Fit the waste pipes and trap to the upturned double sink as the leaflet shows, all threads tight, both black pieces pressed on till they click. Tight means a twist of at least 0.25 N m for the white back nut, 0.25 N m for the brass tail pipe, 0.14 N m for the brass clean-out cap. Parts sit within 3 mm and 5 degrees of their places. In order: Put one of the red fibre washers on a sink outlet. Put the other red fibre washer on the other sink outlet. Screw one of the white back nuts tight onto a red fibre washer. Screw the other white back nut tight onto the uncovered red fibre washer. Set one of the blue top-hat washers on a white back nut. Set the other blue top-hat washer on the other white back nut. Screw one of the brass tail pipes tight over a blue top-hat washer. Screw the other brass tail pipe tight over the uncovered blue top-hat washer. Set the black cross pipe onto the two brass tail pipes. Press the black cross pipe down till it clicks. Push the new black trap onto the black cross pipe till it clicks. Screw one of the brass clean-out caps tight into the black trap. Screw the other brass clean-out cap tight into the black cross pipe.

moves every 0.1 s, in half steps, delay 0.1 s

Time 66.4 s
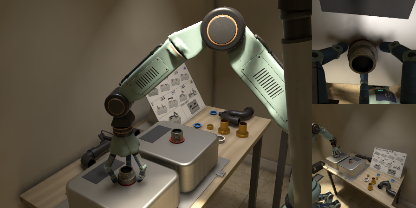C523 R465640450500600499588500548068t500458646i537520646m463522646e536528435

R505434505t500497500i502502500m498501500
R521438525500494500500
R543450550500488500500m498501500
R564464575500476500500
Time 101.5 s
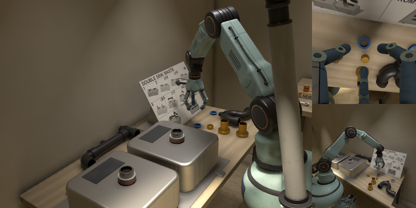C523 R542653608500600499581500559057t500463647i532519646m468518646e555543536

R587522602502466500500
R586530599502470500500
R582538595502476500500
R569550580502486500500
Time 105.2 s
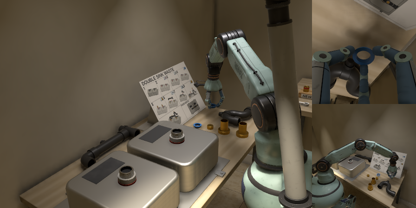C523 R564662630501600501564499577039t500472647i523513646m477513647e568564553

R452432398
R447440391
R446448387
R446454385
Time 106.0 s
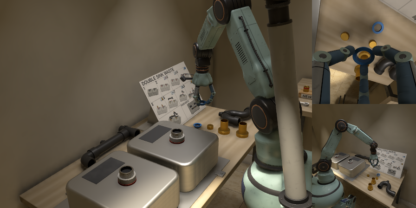C523 R542638582501600501564498577039t500472647i523513646m477513647e557525516

R443470382
R441472380
R443474380
R443476380
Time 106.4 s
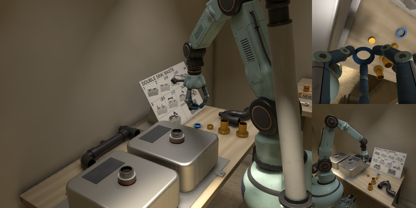C523 R529631553501600501564498577039t500471647i524513646m477513646e559514491

R443480382
R443482380
R443486382
R446490387
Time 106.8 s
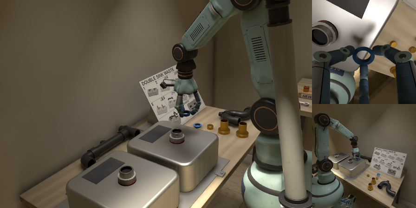C523 R517627527501600502564498577039t500471647i524513646m477513646e565510478

R453496402
R464504427
R479514461
R491522484
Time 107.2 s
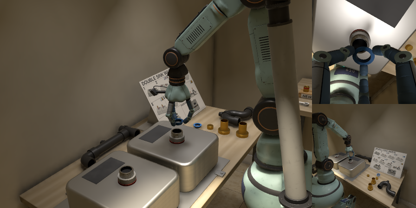C523 R509628511501600501564498577039t500471647i524513646m477513646e567509476

R497516495498500502500t500504498i496499499m503498499
hold
R500500500
hold
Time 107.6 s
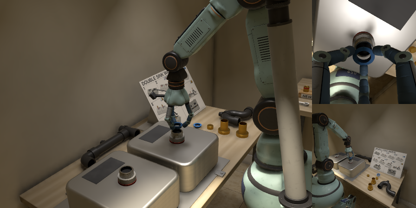C523 R509630510500600500564500577039t500472646i524514647m476513646e566510477

R500502502
R500510502
R498516502
R498520500
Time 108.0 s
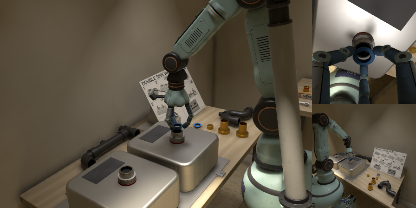C523 R509631511500600500564500577039t500472646i524514647m476513646e565510478

R500520500
R500516500
R500512500t500502499i497498499m503498499
R500510500t500501500i499499500m501500500
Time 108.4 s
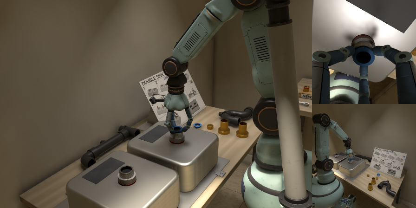C523 R509635511500600500564500577036t500473645i522513646m478512646e562511479

R500506500t500498501i502501501m498502501
Rt500496501i505503501m496503501
Rt500494500i506504500m494503500
hold
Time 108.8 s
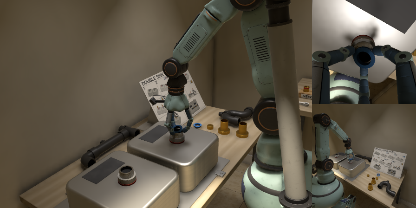C523 R509636511500600500564500577044t500469646i526515647m474515647e561511479

hold
Rt500499500i502501500m498502500
hold
Rt500500501
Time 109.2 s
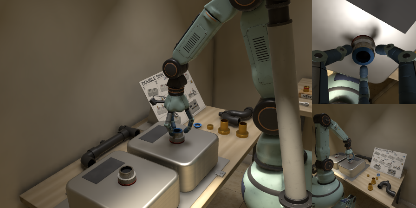C523 R509636511500600500564500577050t500467646i529517646m471517646e561511480

R500496500
R500480500
R503466507t500496500i503502500m497502500
R509462524500498502500
R517468548500492500500t500497500
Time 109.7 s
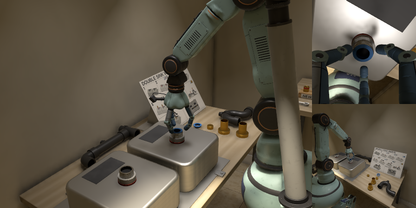C523 R509631512500600500564500577054t500465647i530518646m470518646e565510478

R530486584500482500500
R538506610500472500500
R544522622500462498500
R544532623502456498500
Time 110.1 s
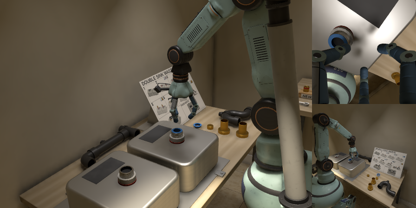C523 R516629531499600499551501586058t500463647i532519646m468519646e561512484

R544540623502454500500
R542546621502454498500
R543550619502454498500
R543554619502452498500
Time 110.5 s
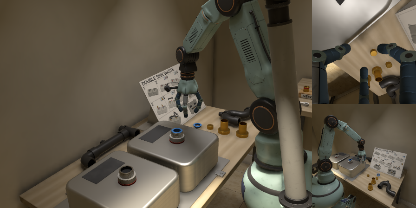C523 R525638558500600499518501598058t500463647i532519646m468519646e554519502

R542558615502454500500
R542564615502454500500
R540570612502456498500
R536574603502462498500
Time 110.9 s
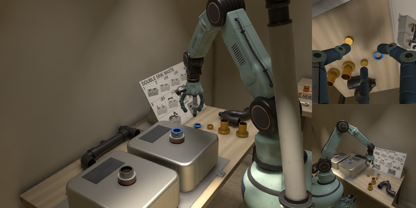C523 R534651583500600498484502599058t500463647i532519646m468519646e552533524

R529580586502474500500
R523578566504484501500
R511562535
R502542511
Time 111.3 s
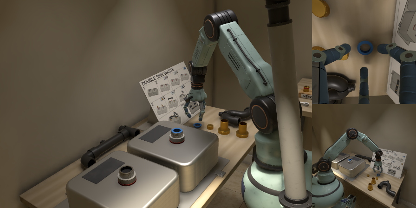C523 R541667600500600499467501594058t500463647i532519646m468519646e552547538

R498522502
R498506500
hold
hold
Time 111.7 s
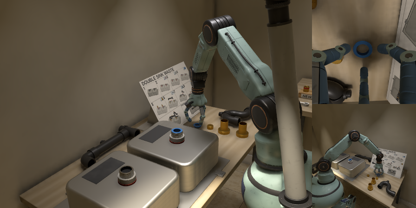C523 R540671601500600500467500594058t500463647i532519646m468519646e552548539

R498512498t500501500i500499500
R499522494t500504499i496497499m504497499
R499526496t500503500i497498500m503498500
R500524498t500503500i497498500m503498500
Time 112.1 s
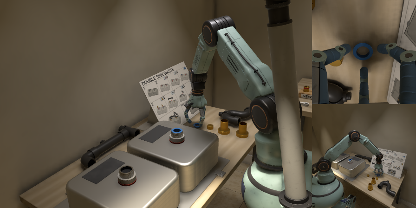C523 R540674600500600500467500594054t500465646i530517646m469518646e551550540

R500514500t500501501i500500501
Rt500503499i496498499m503498499
Rt500499500i500500501m500500501
Rt500505500i496498500m503498501
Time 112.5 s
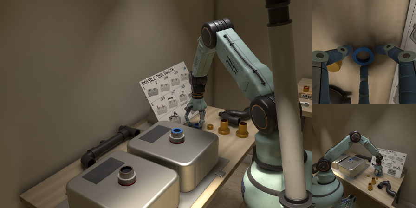C523 R540677600500600500467500594047t500468646i527516646m472516646e551551541

Ri497498501
Ri496497500m504498500
Rt500505500i496497500m505497500
Rt500505500i495497500m505497500
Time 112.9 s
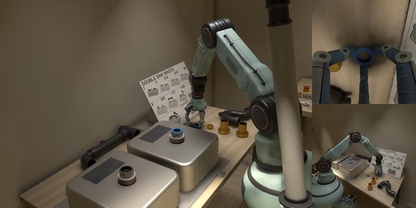C523 R540677600500600500467500594040t500472647i524514647m475514647e551551541

Rt500501499i498499499m502499499
Rt500503499i495497498m505497498
hold
Rt500503499i495498498
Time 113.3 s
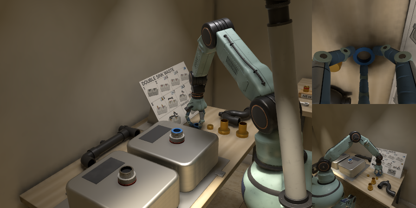C523 R540677600500600500467500594039t500473647i524513647m476514647e551551541

Rm504498498
hold
hold
hold
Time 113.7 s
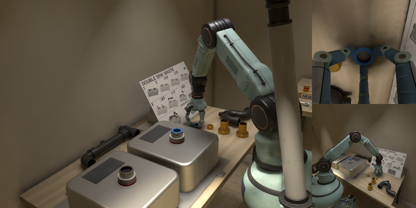C523 R540677600500600500467500594039t500473647i523513646m475514646e551551541

R500484500
R497464495
R489440475
R477426452
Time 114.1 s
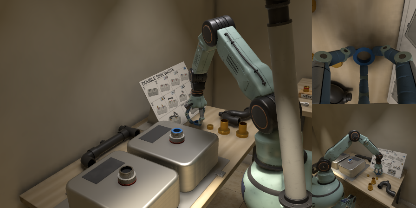C523 R539669598500600500467500594039t500473647i523513646m475514646e551545536

R463416431
R455414413t500503499i497497499
R452420406
R447424399
